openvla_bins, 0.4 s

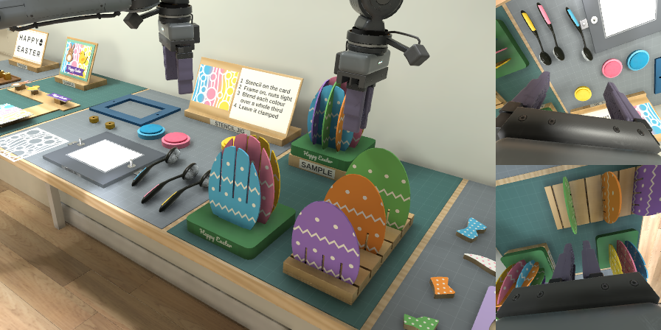R 185 -74 788, -5 91 42, -60 31 -74, 17. L -146 -178 965, -1 89 46, -39 -43 81, 94. Base. Camera 491, 1 -89 -46

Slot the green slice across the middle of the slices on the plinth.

134 135 132 129 128 127 47 128 128 128 128 128 128 255 128 128 128
